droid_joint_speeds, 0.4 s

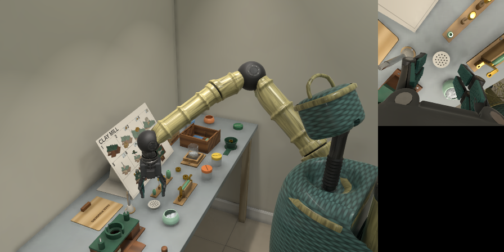R joints 130 6 56 96 133 64 -68, 673 154 85, -1 1 -100, -71 -71 0, 70. Torso joints 394. Camera -163 896 956, 58 -67 -46, -77 -64 -2

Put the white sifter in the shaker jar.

[-0.02, -0.01, -0.03, 0.02, -0.05, -0.05, 0.04, 0.41, 0.000]
